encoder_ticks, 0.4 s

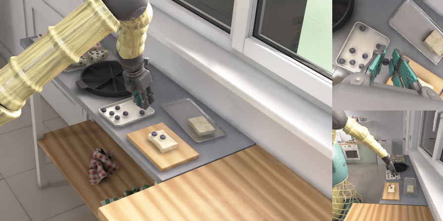R joints 136 24 26 113 -84 -31 -112, 765 -160 91, 37 5 -93, 9 -100 -1, 19. Torso joints 613. Base. Camera -395 -1335 1105, 62 57 -54, 70 -71 5
3594,2322,2349,3338,1092,1691,775,19,613,0,0,2048

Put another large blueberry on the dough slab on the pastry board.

3661,2443,2263,3401,1069,1688,687,19,613,0,0,2048
